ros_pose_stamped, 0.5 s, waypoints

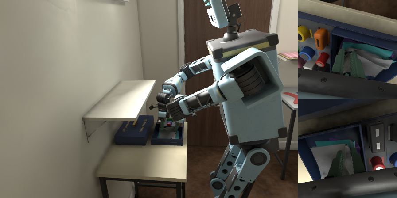R 412 -196 51, 7 15 -99, 0 -99 -15, 20. L 321 -192 48, 30 -15 -94, 5 99 -14, 15. Base. Camera 230 1091 751, 18 -92 -35, -98 -17 -8
right_pose: {position: {x: 0.4118, y: -0.1963, z: 0.0509}, orientation: {x: -0.997, y: 0.001, z: -0.036, w: 0.074}}
right_gripper: {position: 0.0199}
left_pose: {position: {x: 0.3211, y: -0.1922, z: 0.0484}, orientation: {x: 0.015, y: 0.985, z: -0.073, w: 0.155}}
left_gripper: {position: 0.0147}
base: {forward: 0.0000, left: 0.0000, turn_left: 0.000}

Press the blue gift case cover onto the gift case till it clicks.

right_pose: {position: {x: 0.4117, y: -0.1964, z: 0.0518}, orientation: {x: -0.997, y: 0.001, z: -0.036, w: 0.074}}
left_pose: {position: {x: 0.3216, y: -0.1926, z: 0.0498}, orientation: {x: 0.015, y: 0.985, z: -0.073, w: 0.156}}
